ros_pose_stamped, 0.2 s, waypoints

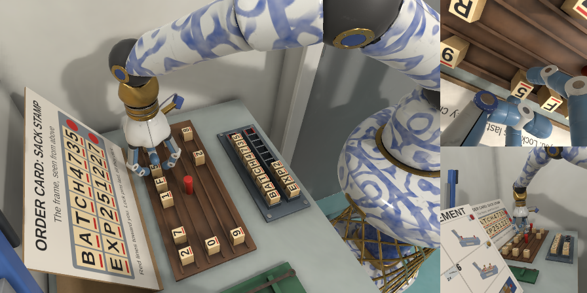R 569 -226 41, 0 -1 -100, 4 100 -1, 36, tips 0 29 102, 21 12 146, -21 12 147. Base. Camera 627 233 568, -29 -62 -73, -91 42 1
pose: {position: {x: 0.5688, y: -0.2255, z: 0.0414}, orientation: {x: 0.020, y: 1.000, z: -0.006, w: 0.002}}
gripper: {position: 0.0360}
thumb: {thumb_x: 0.0000, thumb_y: 0.0287, thumb_z: 0.1024}
index: {index_x: 0.0212, index_y: 0.0124, index_z: 0.1462}
middle: {middle_x: -0.0214, middle_y: 0.0122, middle_z: 0.1469}
base: {forward: 0.0000, left: 0.0000, turn_left: 0.000}

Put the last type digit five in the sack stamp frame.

pose: {position: {x: 0.5688, y: -0.2254, z: 0.0414}, orientation: {x: 0.020, y: 1.000, z: -0.006, w: 0.002}}
gripper: {position: 0.0284}
thumb: {thumb_x: 0.0000, thumb_y: 0.0282, thumb_z: 0.1019}
index: {index_x: 0.0162, index_y: 0.0094, index_z: 0.1462}
middle: {middle_x: -0.0165, middle_y: 0.0092, middle_z: 0.1469}
base: {forward: 0.0001, left: -0.0001, turn_left: 0.000}
